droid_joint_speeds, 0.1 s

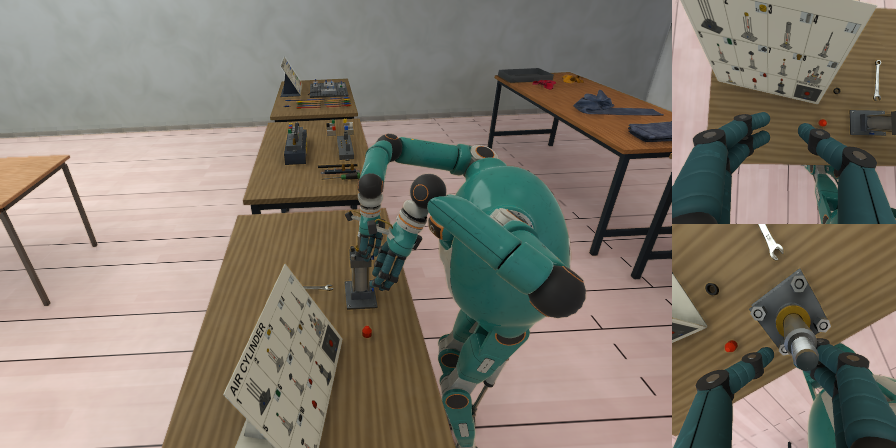R joints 112 19 -76 85 -77 89 19, 378 114 185, 1 -1 -100, -35 -94 1, 21, tips 0 -20 145, 12 19 147, -12 18 147. L joints 131 120 -89 127 -78 93 -47, 332 422 336, 42 8 -91, 16 -99 -2, 30, tips 0 24 146, 12 -23 147, -12 -23 147. Torso joints 481. Base. Camera 286 1203 940, 15 -85 -51, -99 -15 -3

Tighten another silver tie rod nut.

[0.00, 0.00, 0.00, -0.01, 0.00, 0.00, -0.01, 0.84, 0.000, 0.000, 0.000, 0.000, 0.000, 0.000, 0.000, 0.000, 0.000, 0.00, -0.01, 0.00, 0.00, 0.00, 0.00, 0.00, 0.76, 0.000, 0.000, 0.000, 0.000, 0.000, 0.000, 0.000, 0.000, 0.000, 0.000, 0.000, 0.000, 0.00]
